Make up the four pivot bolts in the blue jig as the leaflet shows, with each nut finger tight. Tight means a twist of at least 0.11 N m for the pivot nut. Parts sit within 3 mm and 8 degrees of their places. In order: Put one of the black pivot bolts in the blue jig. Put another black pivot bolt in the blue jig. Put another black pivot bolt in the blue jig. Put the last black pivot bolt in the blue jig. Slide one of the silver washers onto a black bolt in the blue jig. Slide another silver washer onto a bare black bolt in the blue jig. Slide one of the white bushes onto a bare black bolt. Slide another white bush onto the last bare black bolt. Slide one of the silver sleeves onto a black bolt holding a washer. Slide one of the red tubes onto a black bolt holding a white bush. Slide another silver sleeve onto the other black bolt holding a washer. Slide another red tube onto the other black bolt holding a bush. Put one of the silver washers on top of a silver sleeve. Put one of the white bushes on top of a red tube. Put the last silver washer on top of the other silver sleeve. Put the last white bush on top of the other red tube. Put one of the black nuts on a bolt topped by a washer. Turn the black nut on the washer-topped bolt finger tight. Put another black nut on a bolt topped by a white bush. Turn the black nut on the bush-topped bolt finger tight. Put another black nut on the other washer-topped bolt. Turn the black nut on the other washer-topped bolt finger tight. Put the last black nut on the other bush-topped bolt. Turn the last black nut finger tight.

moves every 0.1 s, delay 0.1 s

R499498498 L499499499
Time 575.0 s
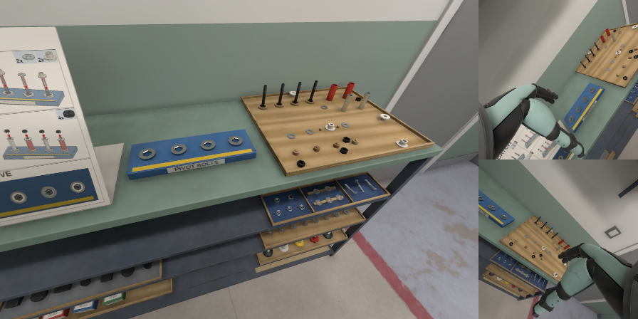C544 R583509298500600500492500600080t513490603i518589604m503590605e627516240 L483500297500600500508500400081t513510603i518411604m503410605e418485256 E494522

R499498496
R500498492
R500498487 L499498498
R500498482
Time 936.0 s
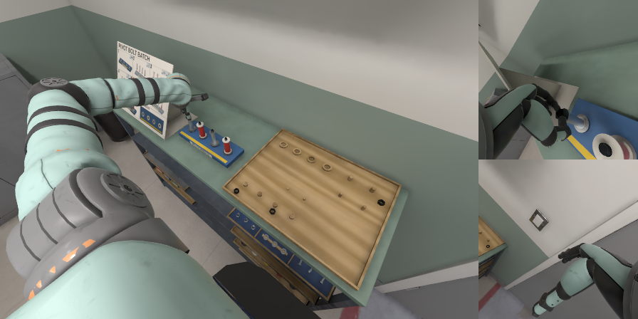C551 R627518247500600500565500576080t513490603i518589604m503590605e611518169 L443623413499600499524500403005t515475590i516449592m506464556e409549334 E540547

L501499499500549499500t500494497m500500498
L500499500500541499500
L500499501500537499500
L501498501501540499500m500499499e496531498
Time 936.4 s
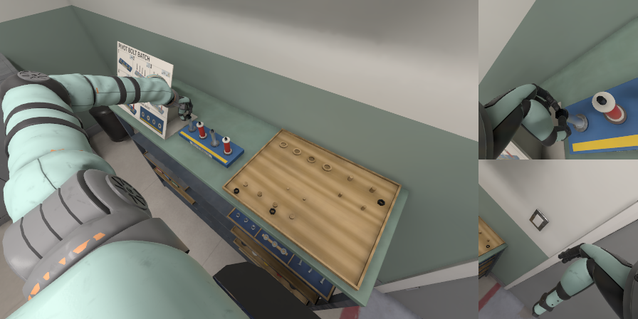C551 R627519247500600500565500576080t513490603i518589604m503590605e611518169 L443623413499600499459499409005t515475590i516449592m506464554e407547332 E540547

L500498500501544499500
L498498498500536499500
L501498498500518499500
hold
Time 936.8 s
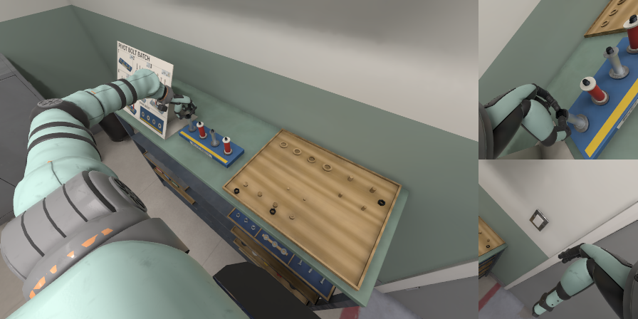C551 R627518247500600500565500576080t513490603i518589604m503590605e611518169 L444623413500600500421500439006t515475590i515449592m506463553e408561332 E540547

hold
hold
hold
hold
hold
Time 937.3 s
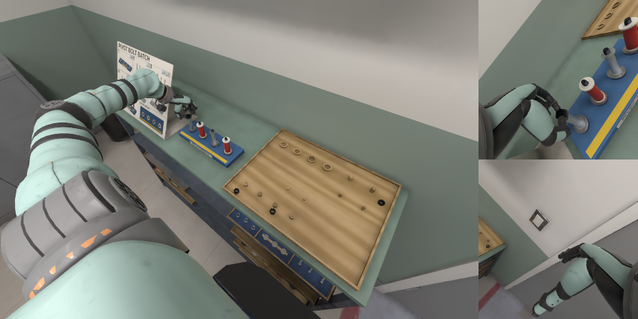C551 R627518247500600500565500576080t513490603i518589604m503590605e611518169 L444623413500600500420500439006t515475590i515449592m506463553e408561332 E540547

L500497499
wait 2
Lt500497499i500504498
Lt500501500i500501500
Li500499500
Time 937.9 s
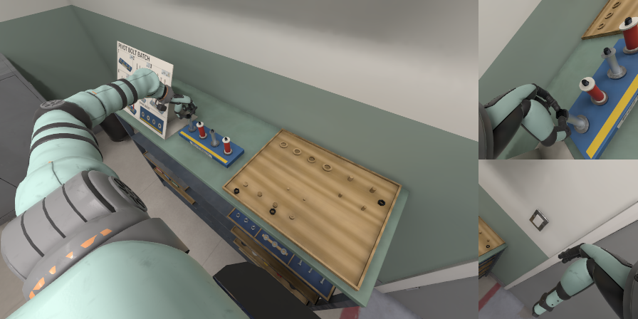C551 R627518247500600500565500576080t513490603i518589604m503590605e611518169 L444623413500600500421500439006t515475590i515449592m506463553e408561332 E540547

Lt500502500i500498500
Lt500502500i500497500
Lt500503501i500497500
Lt500503500i500496500m500500502
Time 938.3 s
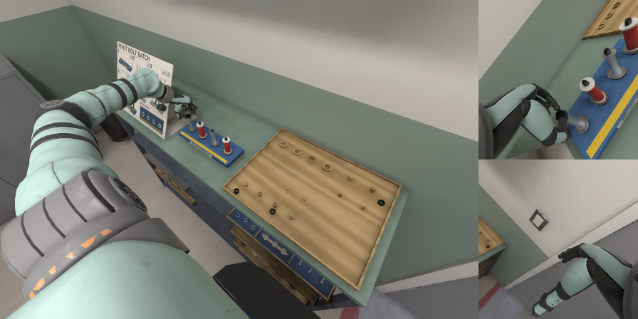C551 R627518247500600500565500576080t513490603i518589604m503590605e611518169 L444622413500600500420500439011t515478591i515446592m506463553e408561332 E540547

Lt499501500m500500505
Li499498499m500501506
Lm500501506
L499499499500489500500
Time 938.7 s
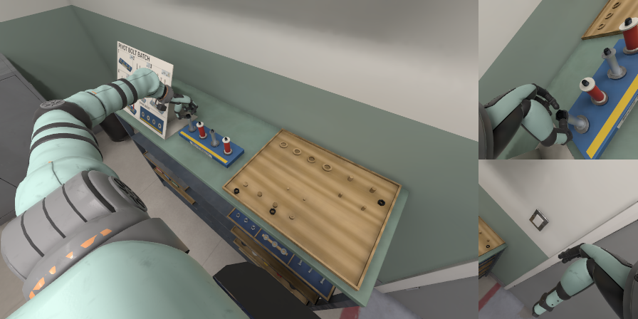C551 R627518247500600500565500576080t513490603i518589604m503590605e611518169 L444622413500600500420500439013t514479591i514443591m506464559e408561332 E540547

L499499499500468500500m500500503
L500498498500457500500
L500497497501458500500
L500497497501462499500
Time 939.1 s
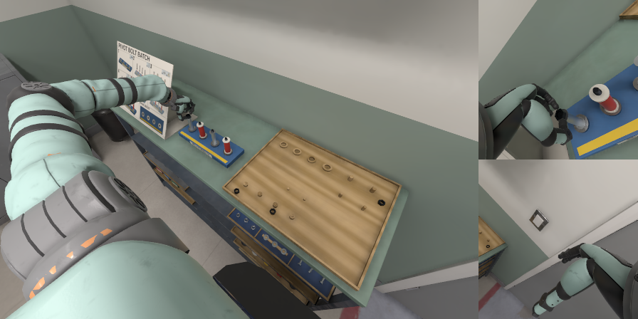C551 R627518247500600500565500576080t513490603i518589604m503590605e611518169 L443623413499600499465499406013t514479591i514443591m506464562e407547332 E540547

L500498498500459499500
L499498500500452500500
L499498501501447501500
L499498499501446501500
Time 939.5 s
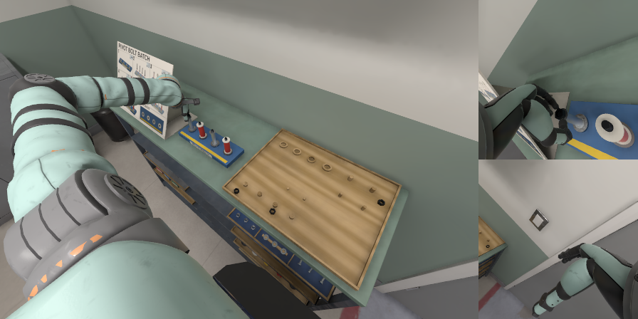C551 R627518247500600500565500576080t513490603i518589604m503590605e611518169 L443623413501600499534499406013t514479591i514443591m506464562e410550335 E540547

L499498498500445501500
L500498498500445501500
L502498498500456501500
L502499498499479501500
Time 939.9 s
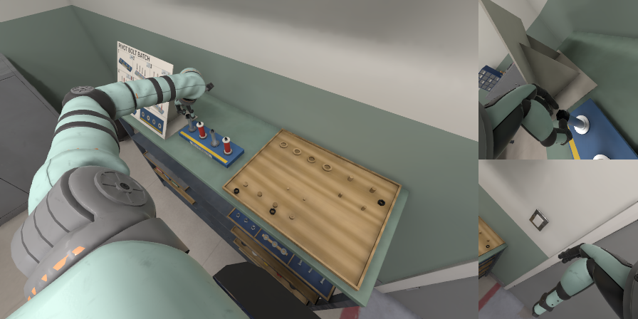C551 R627518247500600500565500576080t513490603i518589604m503590605e611518169 L443622412501600501590500457013t514479591i514443591m506464562e422560342 E540547

L500499498499495501500
hold
hold
hold
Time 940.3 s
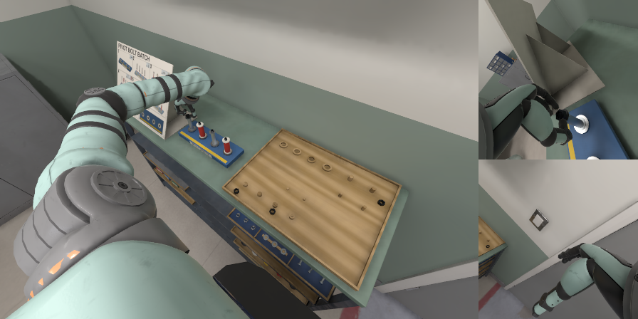C551 R627518247500600500565500576080t513490603i518589604m503590605e611518169 L443622412500600500592500461013t514479591i514443591m506464562e423561343 E540547

Lt500498500i500502500
Lt501495500i501505501
hold
L500498498i501505500
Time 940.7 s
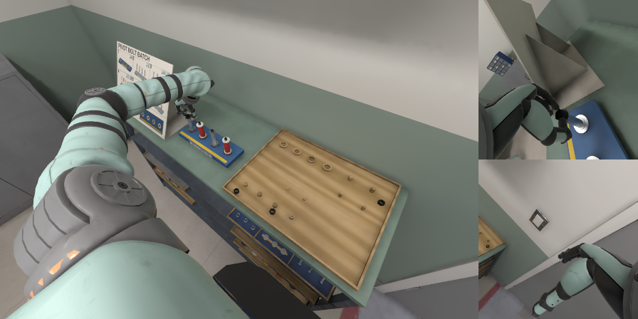C551 R627518247500600500565500576080t513490603i518589604m503590605e611518169 L443623412500600500592500461007t514475591i515447592m506464562e423561342 E540547

Lt500499500i500506500
Lt500501499i500502499
Lt500498498i501504497m500500498
Lt500494497i501505496m500500497
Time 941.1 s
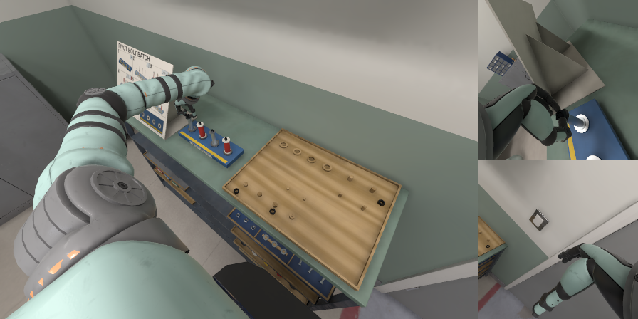C551 R627518247500600500565500576080t513490603i518589604m503590605e611518169 L443622412500600500592500461007t515476591i515449592m506464562e423561342 E540547

L500498499500502500500
L499498500500520500500t501493497i501506497m500500497
L499498500500542500500m500500497
L499498499500552500500
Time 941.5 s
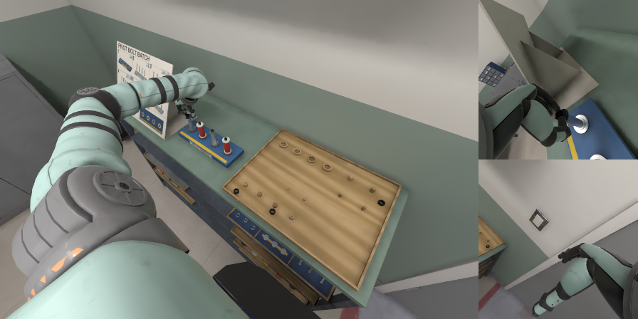C551 R627519247500600500565500576080t513490603i518589604m503590605e611518169 L443623412499600499575500434006t515475590i515449591m506463558e417558339 E540547

L499498499500555499500m500500497
L500498499500555499500e479473484
L501499499500554499500
L501499499500548499500m500500498
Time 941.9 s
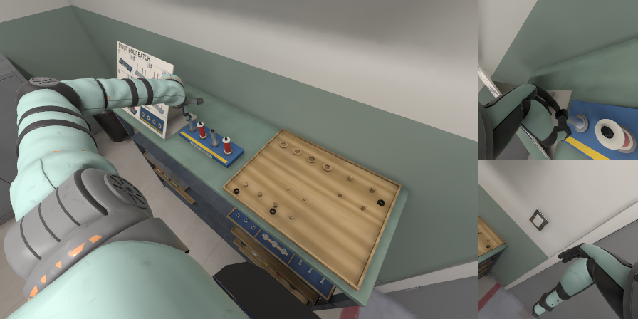C551 R627519247500600500565500576080t513490603i518589604m503590605e611518169 L444623413499600499502499400005t515475590i515449591m506463555e408548333 E540547

L500498500500541499500
L499498501501537499500
L500498501501540499500m500499499e496534497
L500498500500544499500
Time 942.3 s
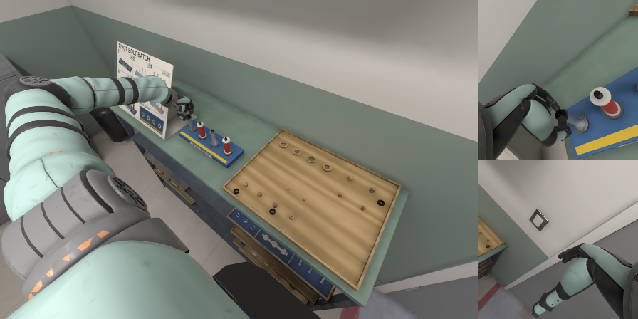C551 R627519247500600500565500576080t513490603i518589604m503590605e611518169 L444623413498600500443499418006t515475590i515449591m506463553e406553331 E540547

L498498498500534498500
L501498498501516499500
hold
L501498498500500500500
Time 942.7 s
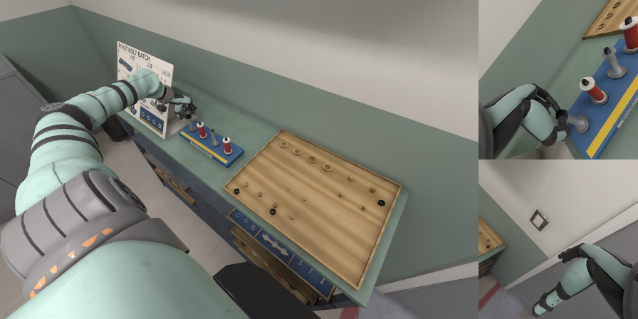C551 R627519247500600500565500576080t513490603i518589604m503590605e611518169 L444623413500600500420500440006t515475590i515449591m506462553e408562332 E540547

hold
Lt500496499i501504499
Lt500499500i500501500
Lt500501500i500499500
Lt500502500i500498500
Lt500503499i500498499
Lt500503500i500497500
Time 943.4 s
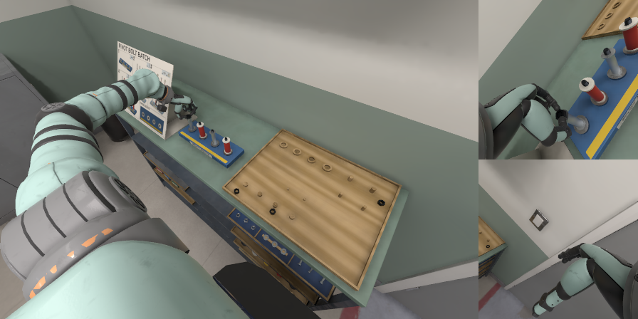C551 R627519247500600500565500576080t513490603i518589604m503590605e611518169 L444623413500600500421500439008t515476590i515447592m506462553e408562332 E540547

Li499497500
L499498499i499497500m500501504
L499498499500490500500t499500500m500501506
L499498499500470501500m500501506
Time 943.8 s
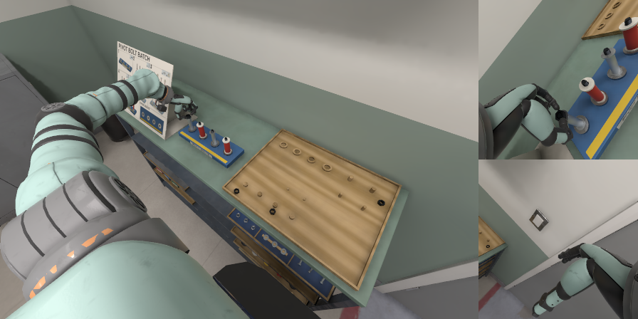C551 R627519247500600500565500576080t513490603i518589604m503590605e611518169 L444623413500600500422500437012t515479590i514444591m506463555e407561331 E540547

L499498498500458501500i500499500m499500505
L500498497500459499500m499500504
L500498497500462499500
L500498498500459500500
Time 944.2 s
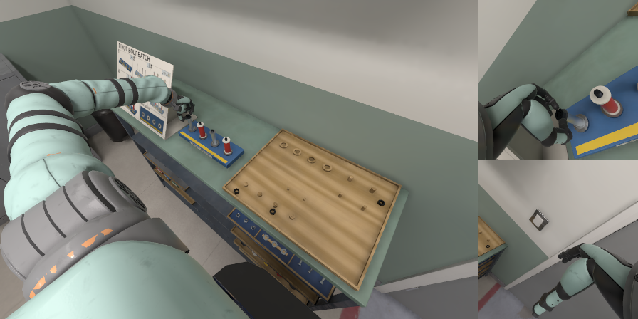C551 R627519247500600500565500576080t513490603i518589604m503590605e611518170 L443623413500600499470499405012t514478590i514443591m505464561e406548332 E540547

L499498500501452500500
L499498500501447500500
L499497500501446501500
L499497499501445501500
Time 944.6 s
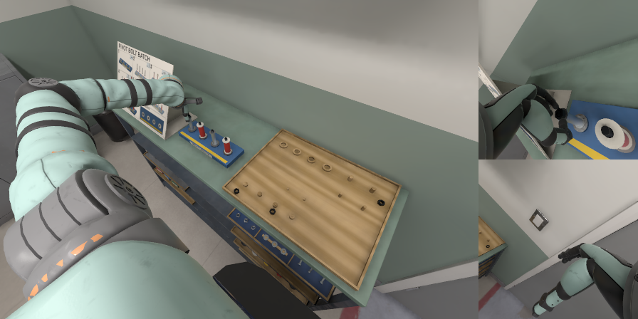C551 R627519247500600500565500576080t513490603i518589604m503590605e611518169 L443623413501600499542499409012t514478590i514443591m505464562e412554336 E540547

L500498498500445501500
L501499497499455501500
L502499497499476501500
hold
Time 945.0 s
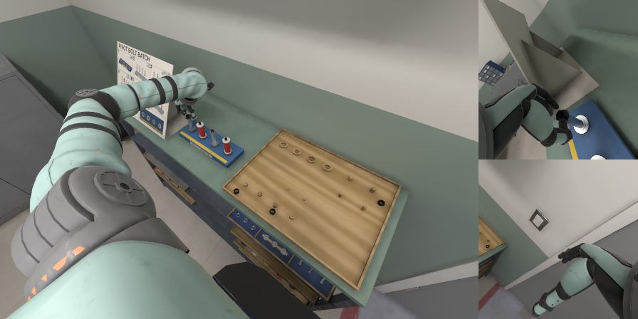C551 R627519247500600500565500576080t513490603i518589604m503590605e611518169 L443623412501600500591499459012t514478590i514443591m505464562e423562342 E540547

L499498498
hold
hold
hold
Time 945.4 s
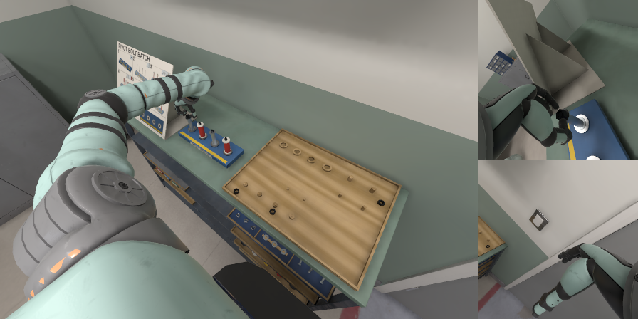C551 R627518247500600500565500576080t513490603i518589604m503590605e611518169 L443623412500600500592500461012t514478590i514443591m505464562e424562342 E540547

hold
L500499499
hold
hold
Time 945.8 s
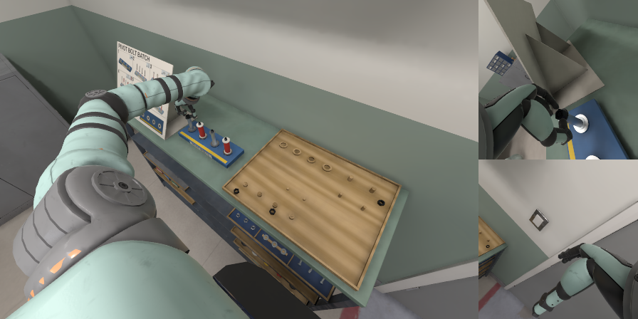C551 R627519247500600500565500576080t513490603i518589604m503590605e611518169 L443623412500600500592500461012t514478590i514443591m505464562e423562342 E540547

Lt500499500i500502500
Lt500495500i500505500
hold
Li500505500
Li501505500
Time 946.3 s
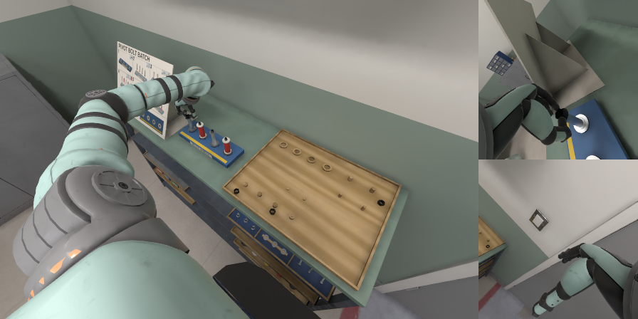C551 R627519247500600500565500576080t513490603i518589604m503590605e611518169 L443623412500600500592500461007t514475590i515447592m505464562e423562342 E540547

Lt500502500i500501500
Lt500499499i500503498m500500499
Lt501496498i501505497m501500497
L499499499500501500500t501494498i501506497
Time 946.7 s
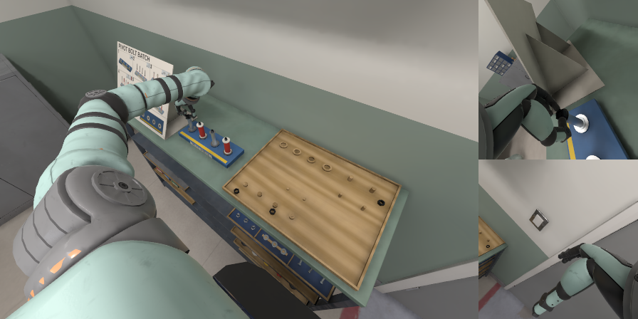C551 R627519247500600500565500576080t513490603i518589604m503590605e611518169 L443623412500600500592500461006t514475590i515449591m505464561e424562342 E540547

L499499500500519500500t501493497i501507497m500500497
L499499500500541500500m500500497
L499498499501551500500e468476482
L500498499501554499500m500500497
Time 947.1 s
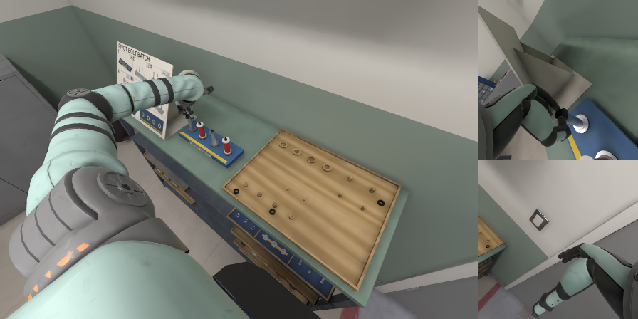C551 R627519247500600500565500576080t513490603i518589604m503590605e611518169 L443623413500600500562500421006t515475590i515449591m505464557e413556337 E540547

L500499500500555499500
L501499500499555499500
L501499500500549499500m500500498
L500499500501542499500
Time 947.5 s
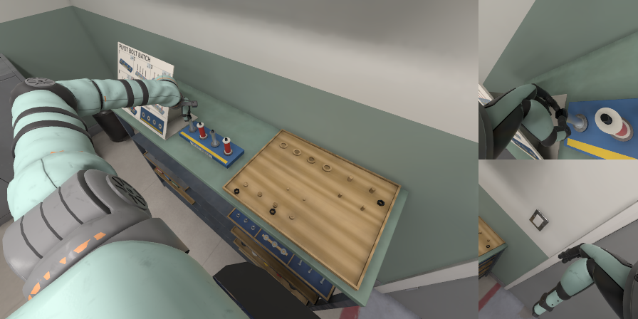C551 R627519248500600500565500576080t513490603i518589604m503590605e611518170 L444624413500600499486499401005t515474590i515449591m505464555e407549332 E540547

L499498500501539500500
L499498501501542500500e498532499
L500498501500546499500m500499499
L499499499500534498500
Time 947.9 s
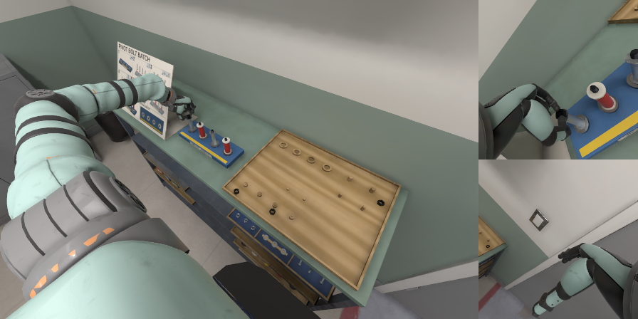C551 R627519247500600500565500576080t513490603i518589604m503590605e611518169 L443623413499600499429498430005t515474590i515449591m505464554e407559331 E540547

L501498498501515498500
L501498498
hold
hold
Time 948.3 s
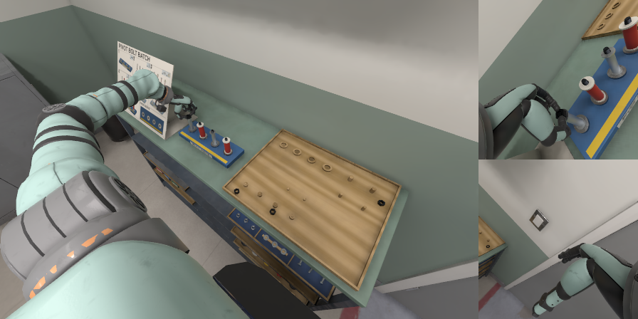C551 R627519247500600500565500576080t513490603i518589604m503590605e611518169 L444623413500600500420500440006t515474590i515449591m505463553e408563332 E540547

hold
Lt500496498i501504498
Lt500499500i500501500
Lt500501500i500499500
Lt500502500i500499500
Lt500503500i500498499
Lt500503501i500497500
Lt500503500
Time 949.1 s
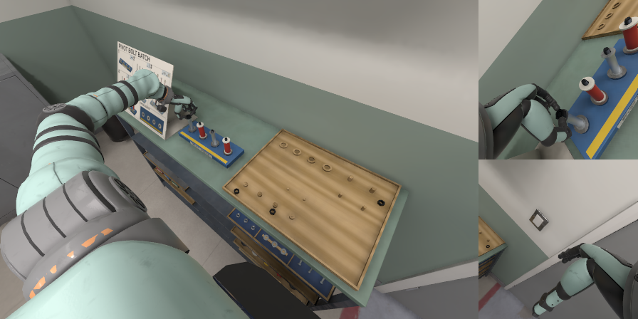C551 R627519247500600500565500576080t513490603i518589604m503590605e611518169 L444623413500600500420500439009t515477590i515447591m505463553e408563332 E540547

Lt499501500i499497500m500501503
L500498499500494500500m500500505
L499498499500474501500m500500506
L499499499500458501500i500499500m500500505e494459499
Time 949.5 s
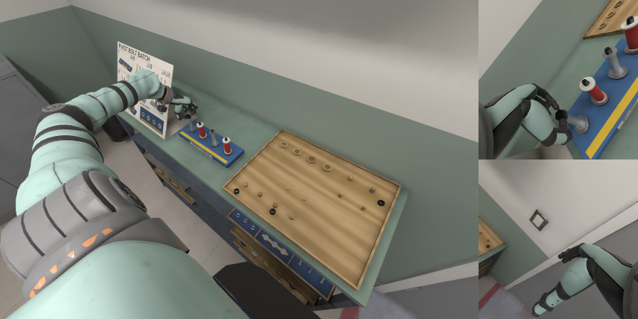C551 R627519247500600500565500576080t513490603i518589604m503590605e611518169 L444623413500600500427500432012t514479590i514444591m505463556e406558331 E540547

L500498497500457500500m500500505
L500497497500461499500
L500498498500461499500
L499498499501455500500
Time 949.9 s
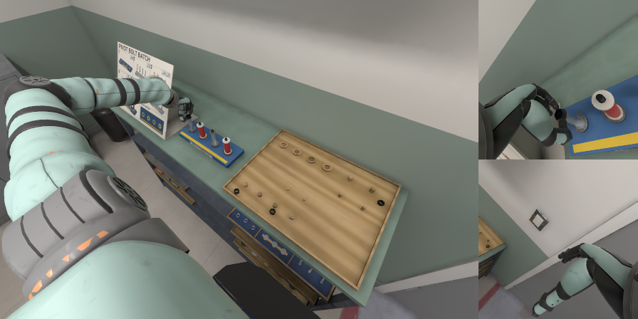C551 R627519247500600500565500576080t513490603i518589604m503590605e611518169 L443623413500600499482499402013t514479590i514443591m505463562e407547332 E540547

L499498500501448500500
L499497500501445501500
L499498499500445501500
L500498498500446501500
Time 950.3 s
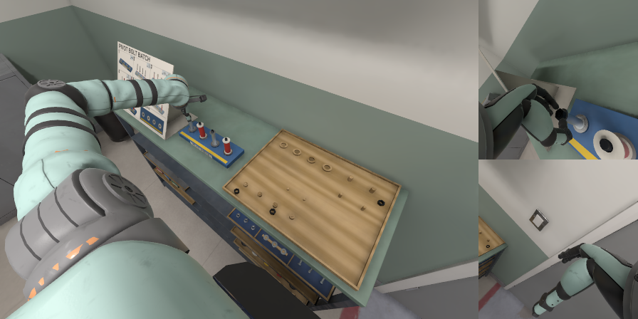C551 R627519247500600500565500576080t513490603i518589604m503590605e611518169 L443623413501600500557499418013t514479590i514443591m505463562e414556338 E540547

L501498498500451501500
L501499498499471501500
L501499497
hold
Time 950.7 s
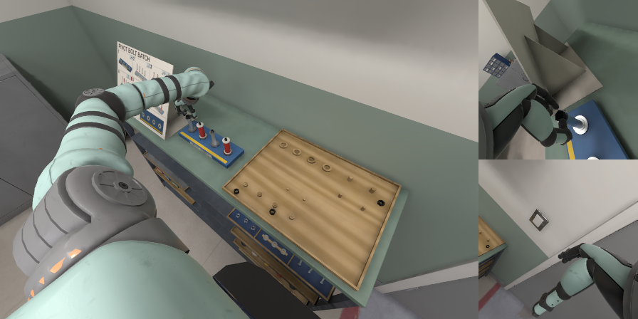C551 R627519247500600500565500576080t513490603i518589604m503590605e611518169 L443623413501600500592499461013t514479590i514443591m505463562e423562342 E540547

L499498498500500501500
hold
Lt500497500i500503500
Lt501495500i501505500
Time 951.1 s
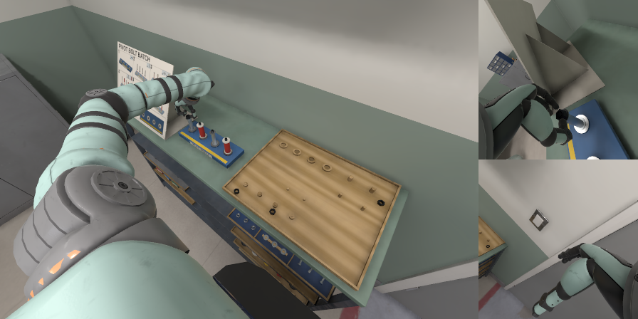C551 R627519247500600500565500576080t513490603i518589604m503590605e611518169 L443623413500600500592500461013t514479590i514443591m505463562e424562343 E540547

hold
Li501505500
Lt500502500i500501500
Lt500500499i500502499
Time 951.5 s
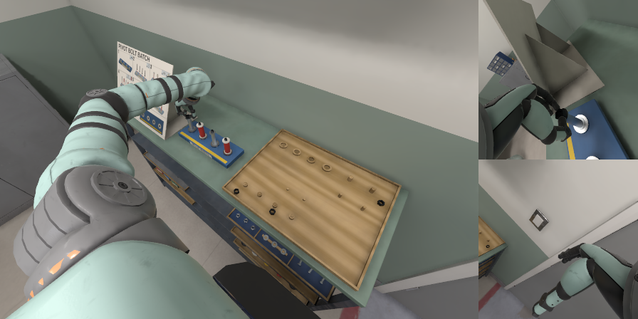C551 R627519247500600500565500576080t513490603i518589604m503590605e611518169 L443623412500600500592500461007t515475591i515448592m505463562e424562343 E540547

Lt500497498i500504498m500500497
Lt501494497i501506497
L500498499500505500500t500495498
L499498499500525499500t500493498i501506498m500500497
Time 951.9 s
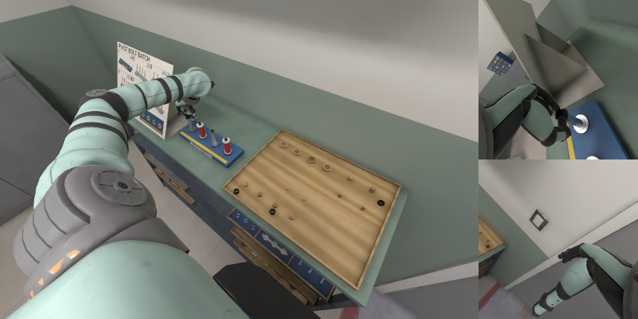C551 R627519247500600500565500576080t513490603i518589604m503590605e611518169 L443623412500600500591500458006t515475590i515449591m505463559e423562342 E540547

L499499500500545499500e469480484
L499499499500553500500m500500497
L499499499500554500500i501506497m500500497
L500499500500555499500
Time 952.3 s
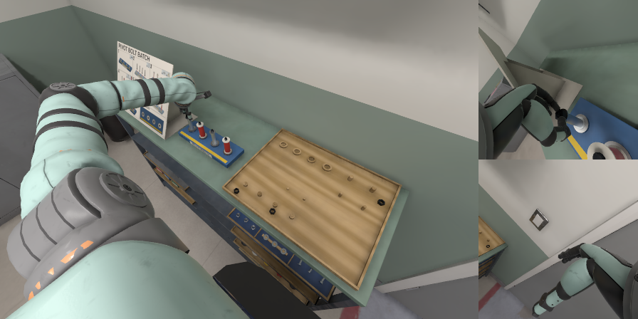C551 R627518247500600500565500576080t513490603i518589604m503590605e611518170 L443623413499600499538500408006t514475590i515449591m505463556e410552335 E540547

L501499499500554499500
L500499499500546499500m500500498
L499499500500539499500
L500499501501538499500
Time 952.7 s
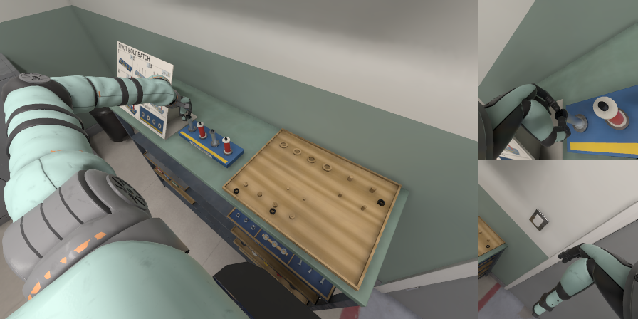C551 R627518247500600500565500576080t513490603i518589604m503590605e611518170 L443623413499600499468499405006t514474590i515449591m505463554e407547332 E540547

L501498501501541499500e497538497
L499498500500544499500
L498499498500531499500
L501499498501512499500
